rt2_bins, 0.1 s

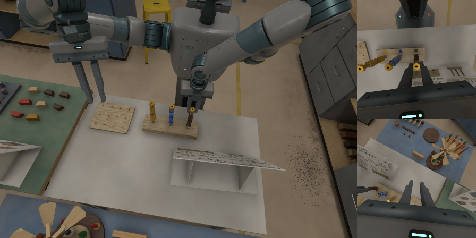R 534 -302 1289, 37 13 -92, 34 -94 0, 25. L 344 0 1037, 0 0 -100, -10 100 0, 24. Base. Camera 847 -40 1756, -52 -2 -85, -15 99 7

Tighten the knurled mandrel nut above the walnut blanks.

0 128 128 128 128 128 128 206 128 128 128 128 128 87 255 128 128 128
